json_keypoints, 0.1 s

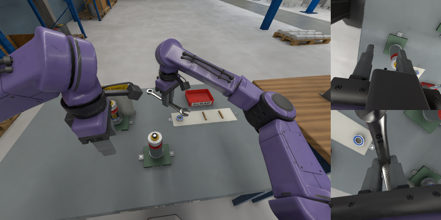R 554 -71 200, 1 1 -100, -68 74 0, 19. L 325 110 290, 0 0 -100, 99 11 0, 45. Base. Head -7 46. Camera 131 -10 588, 69 -8 -72, -12 -99 0
{"right": {"points": [552.8, -71.3, 319.5, 566.9, -85.0, 199.5, 540.5, -56.2, 199.5]}, "left": {"points": [324.6, 110.2, 410.0, 356.8, 113.8, 290.0, 292.2, 106.8, 290.0]}, "base": [0.0, 0.0, 0.000], "head": [-0.120, 0.801]}

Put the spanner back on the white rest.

{"right": {"points": [567.6, -136.4, 314.3, 575.2, -142.5, 194.3, 559.1, -130.6, 194.4]}, "left": {"points": [327.3, 106.8, 408.9, 359.6, 110.5, 288.9, 295.0, 103.5, 288.9]}}
